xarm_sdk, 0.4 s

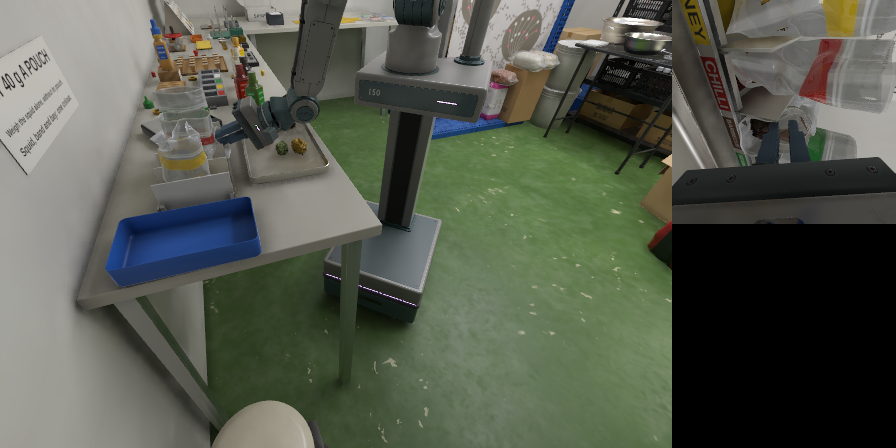R 504 -349 900, 45 -82 -35, 31 -23 92, 11. Base. Camera 1029 191 1236, -69 -30 -66, -40 92 0
arm.set_servo_cartesian([504.4, -349.3, 899.7, 110.9, 9.0, 31.8])
arm.set_gripper_position(83)
base.move(0.0, 0.0, 0.0)

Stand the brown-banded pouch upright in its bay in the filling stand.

arm.set_servo_cartesian([512.7, -365.6, 893.6, 111.0, 8.9, 31.9])
base.move(0.2, 0.0, 0.0)
